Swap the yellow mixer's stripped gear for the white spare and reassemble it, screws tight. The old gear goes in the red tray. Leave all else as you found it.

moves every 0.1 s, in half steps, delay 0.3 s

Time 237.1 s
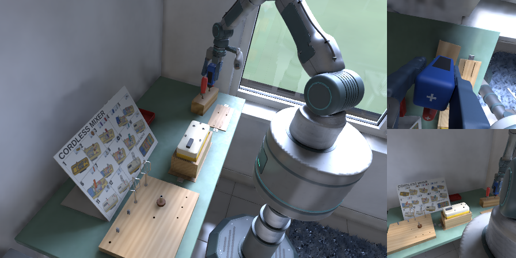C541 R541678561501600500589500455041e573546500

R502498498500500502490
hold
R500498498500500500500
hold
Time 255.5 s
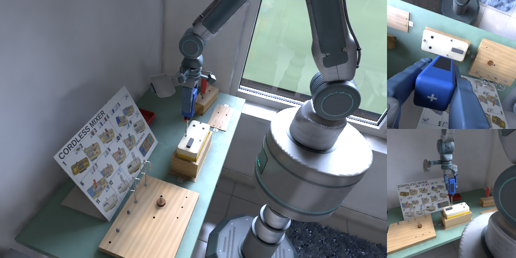C541 R505647447500600501469501405041e565510434

hold
R506512500
hold
hold
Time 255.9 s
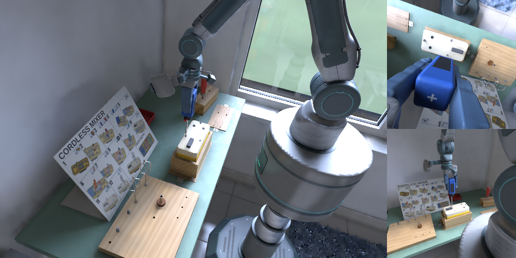C541 R505647448501600501469501405041e565510434

hold
hold
hold
hold
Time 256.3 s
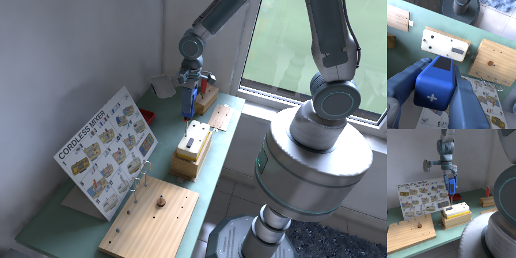C541 R505647447500600501470501405041e565510434

hold
hold
hold
R504502502
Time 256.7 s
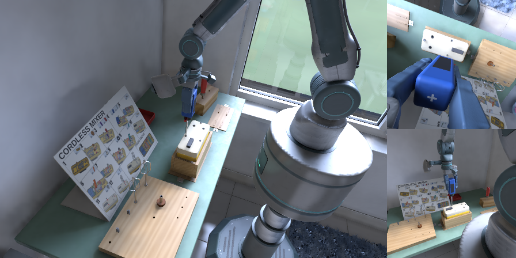C541 R505647447500600501470501405041e565510434

R506496502500502500500
R506492502500498500500
R506490500500494500500
R506488500502492500500
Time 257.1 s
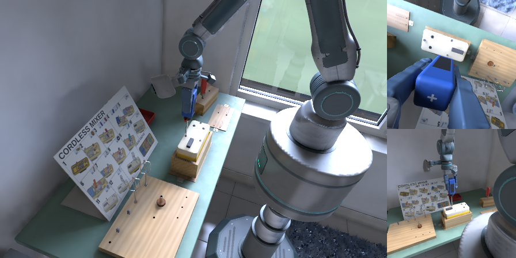C541 R505647447500600501470501405041e565510434

R506486498502492498500
R502482498
R500476500500500500500
R502482500500502500500
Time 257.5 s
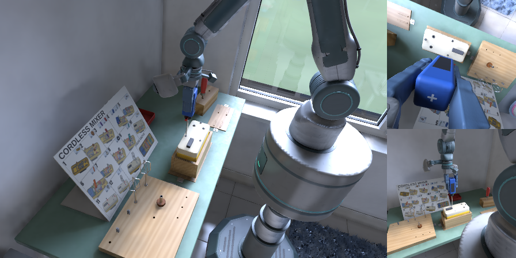C541 R506646448501600501475501403041e567509433

hold
R502496500
hold
R504496502
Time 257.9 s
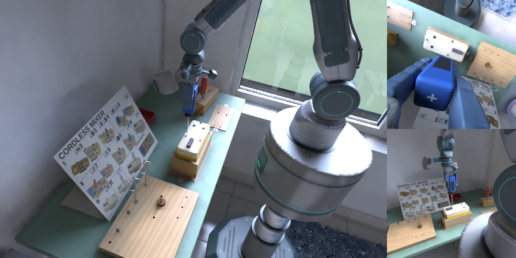C541 R505643447501600501475501403041e568508433

R510494510
R519490524500502500500
R535492545500504500500
R550496565502506500500
